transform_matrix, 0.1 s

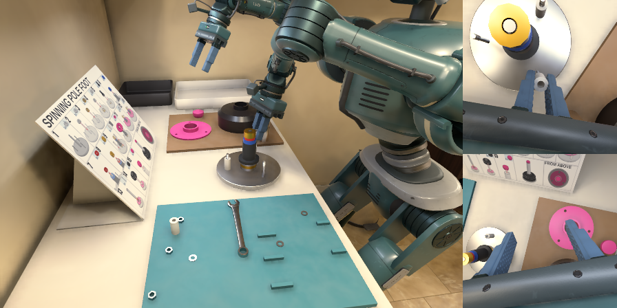R 476 -300 266, 46 21 -86, 42 -91 0, 71. L 323 -151 92, 30 10 -95, 33 -94 0, 16. Base. Camera 517 580 477, -14 -85 -52, -99 16 0
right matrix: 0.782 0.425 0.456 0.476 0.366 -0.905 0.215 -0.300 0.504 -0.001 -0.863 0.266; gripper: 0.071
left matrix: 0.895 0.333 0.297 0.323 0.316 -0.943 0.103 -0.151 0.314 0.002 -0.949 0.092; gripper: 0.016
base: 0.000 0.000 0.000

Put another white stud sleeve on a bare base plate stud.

right matrix: 0.782 0.425 0.456 0.476 0.367 -0.905 0.215 -0.300 0.504 -0.001 -0.864 0.266
left matrix: 0.895 0.333 0.298 0.324 0.317 -0.943 0.103 -0.151 0.315 0.002 -0.949 0.087; gripper: 0.000
